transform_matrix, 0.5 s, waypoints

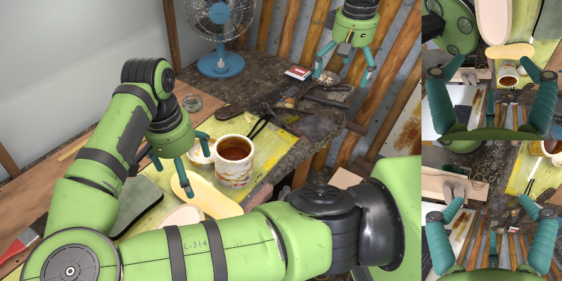R 476 26 324, 0 0 -100, 0 100 0, 102. L 272 399 261, 2 -15 -99, 38 92 -14, 102. Camera -149 359 754, 72 -2 -70, -7 -100 -5
right matrix: -1.000 0.001 0.000 0.476 0.001 1.000 0.001 0.026 0.000 0.001 -1.000 0.324; gripper: 0.102
left matrix: -0.926 0.377 0.018 0.272 0.370 0.916 -0.155 0.399 -0.075 -0.136 -0.988 0.261; gripper: 0.102

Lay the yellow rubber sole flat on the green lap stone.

left matrix: -0.566 0.824 -0.008 0.300 0.807 0.552 -0.209 0.352 -0.168 -0.125 -0.978 0.214
